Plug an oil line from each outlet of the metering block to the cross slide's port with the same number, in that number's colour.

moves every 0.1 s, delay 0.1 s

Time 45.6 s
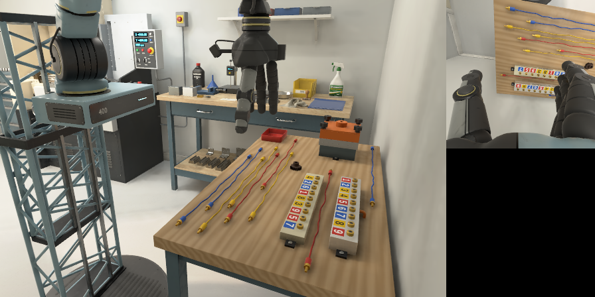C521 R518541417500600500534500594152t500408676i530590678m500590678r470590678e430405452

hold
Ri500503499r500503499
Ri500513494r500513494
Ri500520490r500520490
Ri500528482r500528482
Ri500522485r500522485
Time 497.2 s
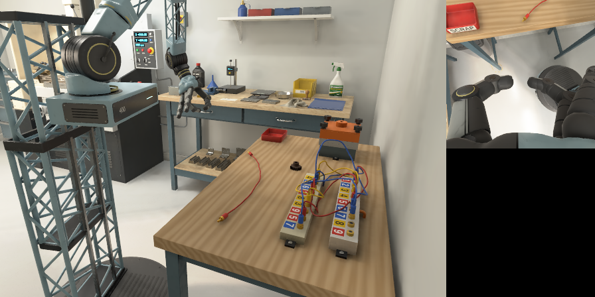C521 R476580594545582465439500421025t500474658i530624657m500523660r470625657e450425558

R510501490500503500500 B500500516
R510500490500503500500 B500500517
R510499490500503500500 B500500517
R511500490500503500500 B500500517
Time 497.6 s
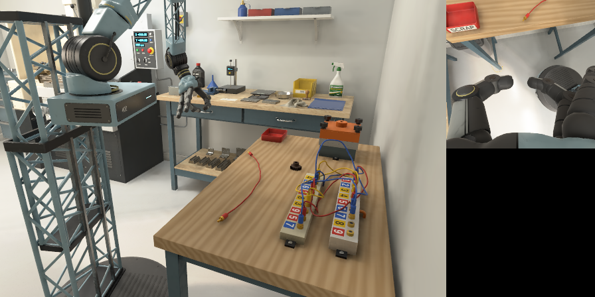C521 R475580594546582465439500421025t500474658i530624657m500523660r470625657e449424560

R512500489500504500500 B500500517
R512500488500504500500 B500500518
R511499488500503500500 B500500518
R511499488500503500500 B500500519
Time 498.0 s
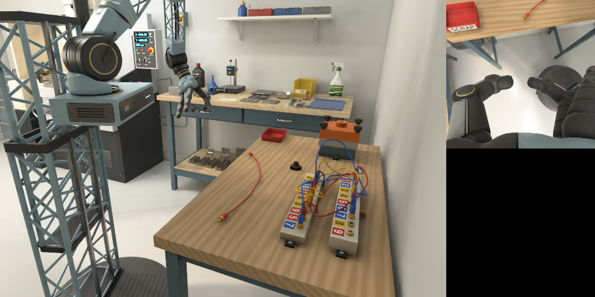C521 R475580594545582465439500421025t500474658i530624657m500523660r470625657e448424560

R512500488500504500500 B500500519
R513500488500504500500 B500500519
R513500488500504500500 B500500519
R513500488500503500500 B500500520
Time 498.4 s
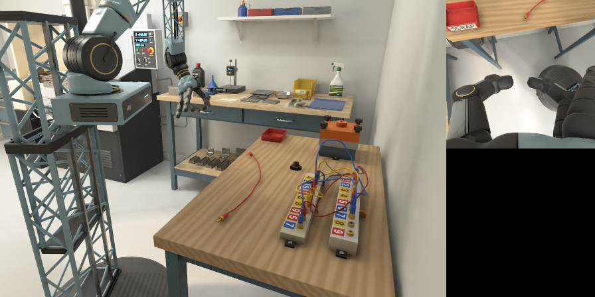C521 R475580595545582465439500421025t500474658i530624657m500523660r470625657e447423562

R513500488500503500500e502498495 B500500521
R513499488500504500500 B500500521
R514499487500504500500 B500500521
R515500486500504500500 B500500521
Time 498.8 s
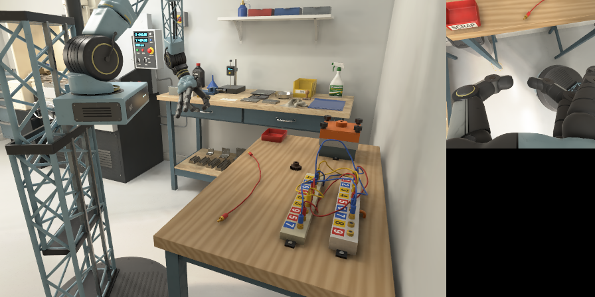C521 R474580595546582465440500420025t500474658i530624657m500523660r470625657e444422563

R514500487500504500500 B500500521
R514500487500504500500 B500500522
R514500486500504500500 B500500523
R515500486500504500500 B500500523
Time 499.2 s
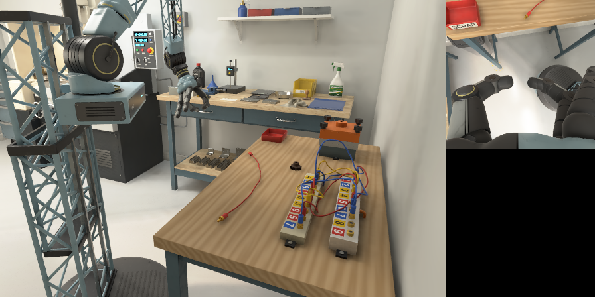C521 R474580595546582466440500420025t500474658i530624657m500523660r470625657e443422564

R515499486500505500500 B500500522
R515499486500505500500 B500500522
R516500485500504499500 B500500523
R516500485500504499500 B500500524
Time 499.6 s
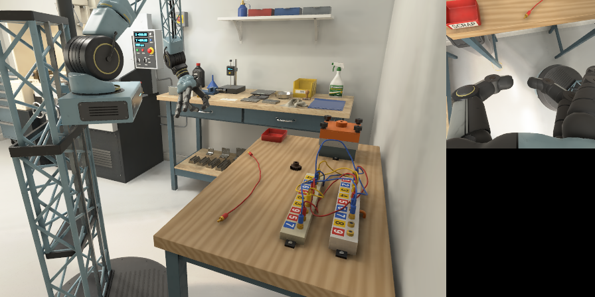C521 R474580596546582466440500420025t500474658i530624657m500523660r470625657e441421565

R515500486500505500500 B500500524
R516500486500505500500 B500500524
R517500485500504500500 B500500524
R516499485500504500500 B500500524
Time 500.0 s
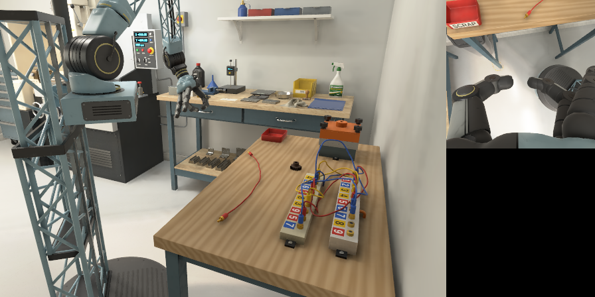C521 R473580596546582466440500420025t500474658i530624657m500523660r470625657e439421567

R516499485500505500500 B500500524
R516500485500505500500 B500500525
R517500485500505500500 B500500525
R517500485500505500500 B500500525
